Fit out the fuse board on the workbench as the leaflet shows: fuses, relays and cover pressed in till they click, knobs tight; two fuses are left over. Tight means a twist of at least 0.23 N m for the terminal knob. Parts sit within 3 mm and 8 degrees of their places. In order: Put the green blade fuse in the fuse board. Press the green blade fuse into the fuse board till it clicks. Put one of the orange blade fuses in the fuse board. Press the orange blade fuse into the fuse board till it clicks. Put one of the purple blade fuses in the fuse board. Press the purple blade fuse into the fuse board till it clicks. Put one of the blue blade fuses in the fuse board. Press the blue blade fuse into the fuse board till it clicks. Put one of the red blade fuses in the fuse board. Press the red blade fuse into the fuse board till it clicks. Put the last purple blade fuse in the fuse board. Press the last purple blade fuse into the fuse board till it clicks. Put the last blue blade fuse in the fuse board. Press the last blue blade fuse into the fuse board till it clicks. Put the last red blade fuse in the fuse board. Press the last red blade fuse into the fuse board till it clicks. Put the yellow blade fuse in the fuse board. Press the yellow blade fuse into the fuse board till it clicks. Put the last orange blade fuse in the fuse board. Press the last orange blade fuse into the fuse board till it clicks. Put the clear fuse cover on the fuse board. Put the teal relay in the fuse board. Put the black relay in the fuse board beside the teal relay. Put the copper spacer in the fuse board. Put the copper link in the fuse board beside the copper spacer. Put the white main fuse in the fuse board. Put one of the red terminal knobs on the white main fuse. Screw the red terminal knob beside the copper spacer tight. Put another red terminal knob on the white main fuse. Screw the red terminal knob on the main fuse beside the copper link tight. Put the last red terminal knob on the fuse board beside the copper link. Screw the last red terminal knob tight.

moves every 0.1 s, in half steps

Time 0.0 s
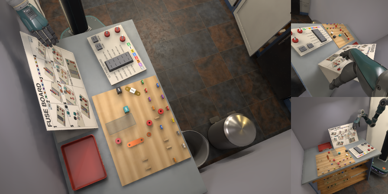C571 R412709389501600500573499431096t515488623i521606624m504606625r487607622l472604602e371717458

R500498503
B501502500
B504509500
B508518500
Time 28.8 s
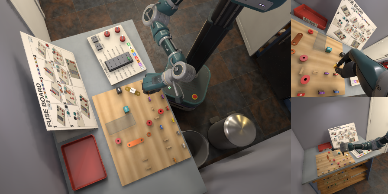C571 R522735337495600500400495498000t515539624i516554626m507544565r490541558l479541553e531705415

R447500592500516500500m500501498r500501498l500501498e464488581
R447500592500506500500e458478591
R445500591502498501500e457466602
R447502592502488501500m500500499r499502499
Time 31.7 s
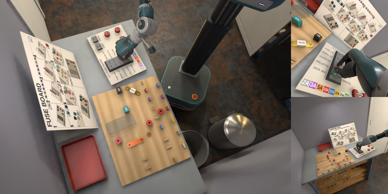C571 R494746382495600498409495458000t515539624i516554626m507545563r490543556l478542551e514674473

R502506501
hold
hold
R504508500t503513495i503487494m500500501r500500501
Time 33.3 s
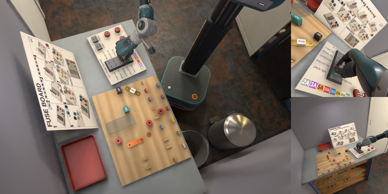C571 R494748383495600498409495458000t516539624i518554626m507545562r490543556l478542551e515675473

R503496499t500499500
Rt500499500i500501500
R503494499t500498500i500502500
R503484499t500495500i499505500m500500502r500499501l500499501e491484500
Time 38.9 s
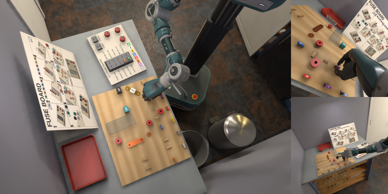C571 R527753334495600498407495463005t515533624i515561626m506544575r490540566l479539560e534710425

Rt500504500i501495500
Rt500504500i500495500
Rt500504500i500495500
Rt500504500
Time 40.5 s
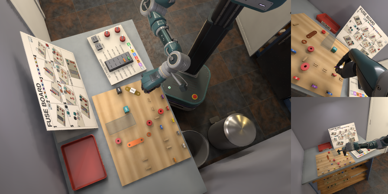C571 R522736340495600497408495462000t515539624i516554626m507544565r490541558l479540552e527705430

R439492581502498501500
R436498582m500501498r500501499l500501499e454444595
R436500582500498500500
R436502582500498500500
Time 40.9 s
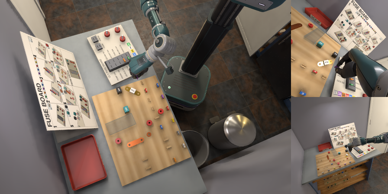C571 R508735357495600498408494461000t515539624i516554626m507545563r490542556l478541551e518694449

R439502581r499502499
R440500579500498500500
R445502573
R453508563500498500500
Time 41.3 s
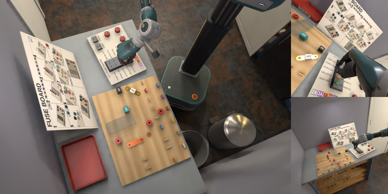C571 R495735373495600497409495459000t515539624i516554626m507545563r490543556l478541551e513677467

R465520549
R477532531
R490534515502500501500
R498528504
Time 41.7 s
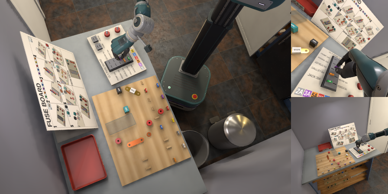C571 R490741380495600497409495458000t515539624i516554626m507545563r490543556l478541551e514674473

R503520499
Re498500499
hold
hold
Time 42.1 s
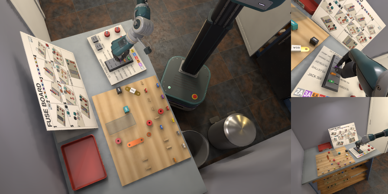C571 R490744380495600498409495458000t515539624i516554626m507545563r490543556l478541551e514675472

hold
R502506496
R499514493
hold
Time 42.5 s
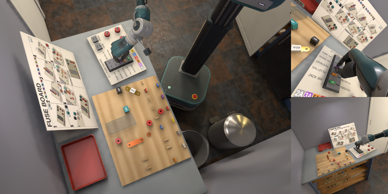C571 R489746379495600498409495459000t515539624i516554626m507545563r490543556l478541551e515676472

hold
hold
hold
hold
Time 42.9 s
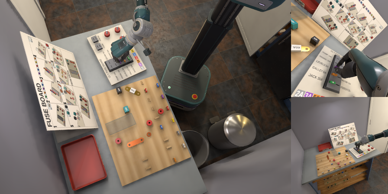C571 R489746379495600498409495458000t515539624i516554626m507545563r490543556l478541551e515677471

R502502501
R502506501
R502508501
R502506501
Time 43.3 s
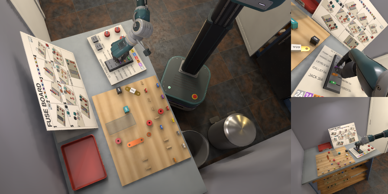C571 R489746379495600498409495458000t515539624i516554626m507545563r490543556l478541551e515677471

hold
hold
R502506501t502513496i502486495m500500501r500500501
R502510501t503518493i504481492
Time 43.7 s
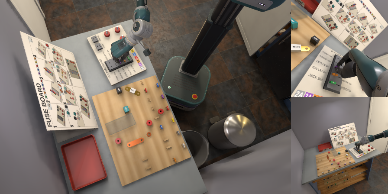C571 R489747379495600497409494458000t515539624i516554626m507545563r490543556l478541551e515677471

R504514502t503518493
R504516502i504481491m500500499r500500499
hold
hold
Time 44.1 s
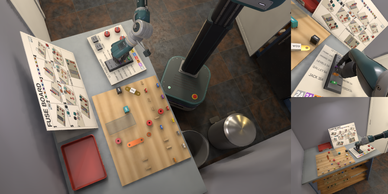C571 R489748379495600497409494458000t515540624i516554625m507545563r490543556l478541551e516678471

R504504502
R504500502
R502500501
hold
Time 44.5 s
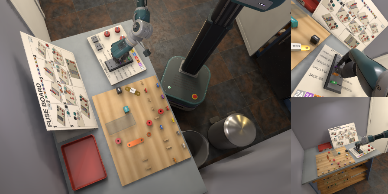C571 R489748379495600498409495458000t515540624i516554625m507545563r490543556l478541551e516678471

hold
R503498499t502509497i502490497
Rt499500500i500499500
R503496499t500499500i500501500
Rt500499500i500501499
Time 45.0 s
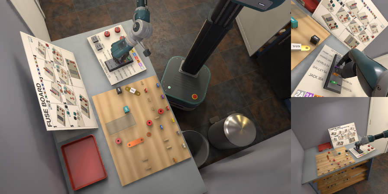C571 R489748379495600498409495459000t514537624i516555626m507545563r490543556l478541551e516678471

R502496501t501499499i500502499
R502494501t500498500i499503500
R502484501t500495500i499506500m500499504r500499504l500500502
R506478501l500499503
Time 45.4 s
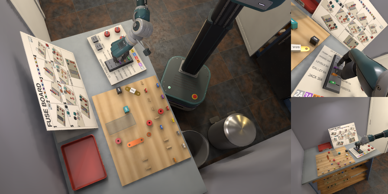C571 R489745379495600498409495459003t515534624i516560625m507544565r490542558l478541552e515677472

R519480508m500499508r500498507l501498506
R527490512m500500505r500500504
R522500509m499501504r500501503l500500503e502494508
R512510504m499500502r500500502l500500502
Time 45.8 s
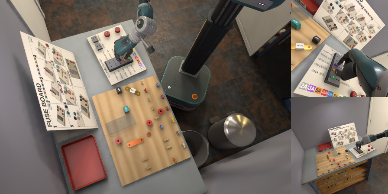C571 R493744381495600498409495458006t515532624i515562625m506544571r490542563l478540557e516676473

R504518500m500500502
R503522499m500500502
R504516500m500500502r500499501l501500501
R505512503i500501501
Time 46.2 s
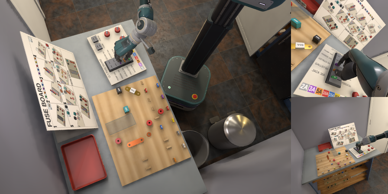C571 R493746381494600497409493459006t515532624i516561625m506544574r490541565l479539559e517677473

R503502504r500499501
R501490503i500501501
R502482501
R504474500
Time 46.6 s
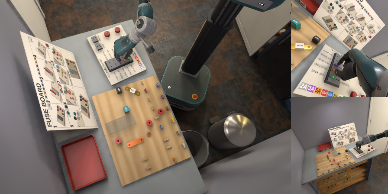C571 R493743381495600498409495459006t515532624i516562626m506544574r490540566l479539559e516676474

R504482500
hold
hold
hold
R502486501
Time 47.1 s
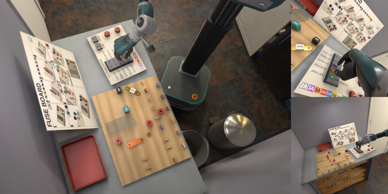C571 R493742381495600498409495458006t515532624i516562626m506544574r490540566l479539559e515675474

R505474498e490482502
R522470489e489490492
R542472477e491508482
R563480463500502500500e499534468
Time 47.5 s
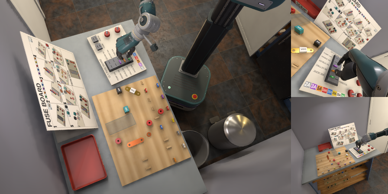C571 R497736379495600498409495458006t515532624i516562626m506544574r490540566l479539559e514674472

R577490453e509558453
R587496447500502500500e521576443
R592498447500502500500e529582436
R593498445500502500500e538582429
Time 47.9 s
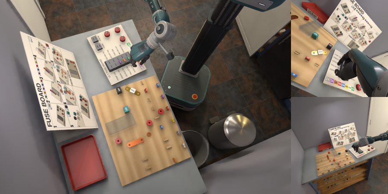C571 R514735369495600498408495460006t515532624i516562626m506544574r490540566l479539559e518689460

R592498447500502500500e544576426
R589500448498502499500e546568427
R582508453498502499500e547556432
R567524463500502500500e542542450
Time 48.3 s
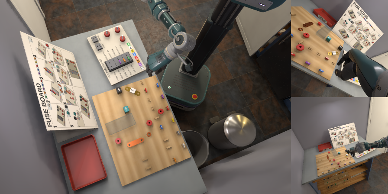C571 R532736358495600498408495462006t515532624i516562626m506544574r490540566l479539559e528704444

R550540474500502500500
R528546485
R512546495
R503536499
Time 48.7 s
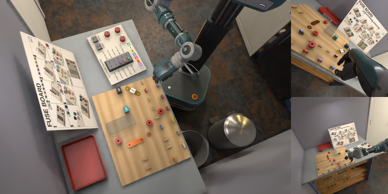C571 R539745354495600498407495463006t515532624i516562626m506544574r490540566l479539559e534709440

R502526501
R504512502
R504504502
hold
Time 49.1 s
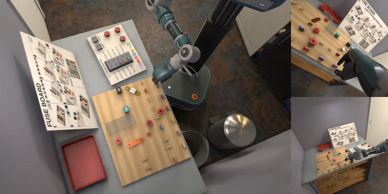C571 R539749354495600498407495463006t515532624i516562626m506544574r490540566l479539559e535709441

hold
hold
R499508497
R496518495
R494520494
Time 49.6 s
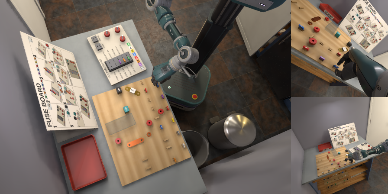C571 R538752353495600498407495463006t515532624i516562626m506544574r490540566l479539559e535709441

R496516495
R499508497
R503502499
hold
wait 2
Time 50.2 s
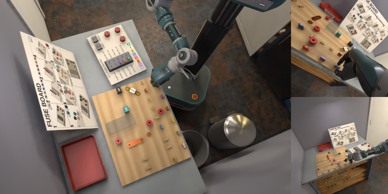C571 R537753352495600498407495463006t515532624i516562626m506544574r490540566l479539559e535710441

hold
hold
R503498504
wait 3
Rt500504500i500494500
hold
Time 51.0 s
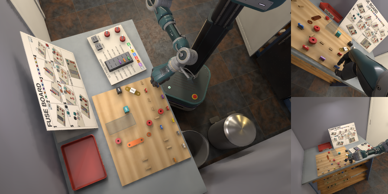C571 R537753353495600498407495463005t515533624i516561626m506544574r490540566l479539559e535709441

Ri500494500
Rt500504501i501494500
Rt500503500i501494499
Rt500505500i500497499
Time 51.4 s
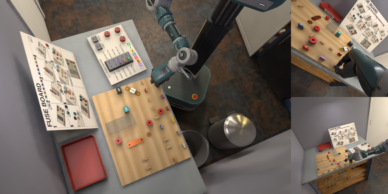C571 R537753353495600498407495463000t515537625i516555626m506544574r490540566l479539559e535709441

Rt501503499i501495499
Rt501508497i502490497m500500498r500500498l500500499
Rt501509497i502487496m500500497r500500497l500500497
Rm500500497r500500497
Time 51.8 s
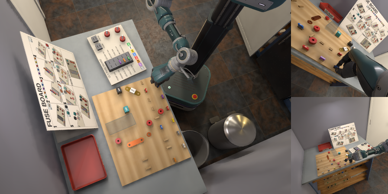C571 R537753353495600498407495463000t515538624i516554626m506544572r490540564l479539558e535709441

R504492502i502489496m500500497r500500497l501500497
R504478502m500500497r500500497
R502458501m500500497r500500497l501501498e486492492
R498438504m500500497r500500497l500500498e479488489
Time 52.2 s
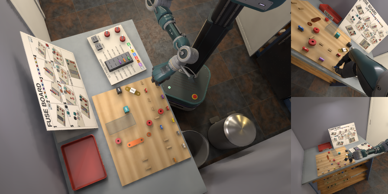C571 R537749353495600498407495463000t515538624i517553626m506544568r490540560l479540555e534709441

R480430512
R450436526502498501500m500500497r500501498l500500498
R425454539
R408478546500498500500t502509497m500500497r500501498l500501498e441434568
